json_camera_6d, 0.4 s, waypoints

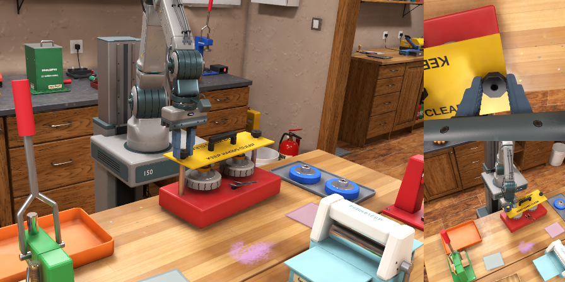R -74 28 1160, -6 94 33, -77 16 -62, 30. Base. Camera 599, 7 -94 -33
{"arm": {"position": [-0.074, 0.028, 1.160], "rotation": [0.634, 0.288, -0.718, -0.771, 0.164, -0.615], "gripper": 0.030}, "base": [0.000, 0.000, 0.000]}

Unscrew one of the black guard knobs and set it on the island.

{"arm": {"position": [-0.074, 0.028, 1.160], "rotation": [0.998, 0.058, 0.022, 0.002, 0.321, -0.947], "gripper": 0.001}, "base": [0.000, 0.000, 0.000]}
